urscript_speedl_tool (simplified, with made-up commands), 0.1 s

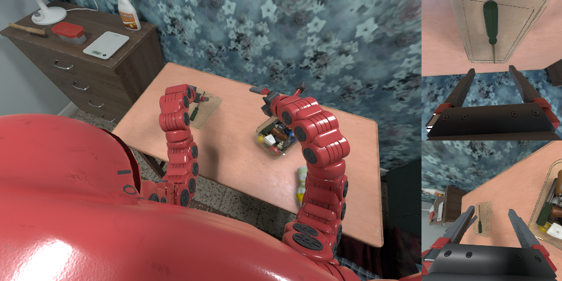R 183 516 471, -22 61 76, 61 70 -38, 80. L -60 634 592, 22 73 64, -95 0 33, 80. Camera 734, 0 87 49, 100 0 0

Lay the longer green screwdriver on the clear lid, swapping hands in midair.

halt
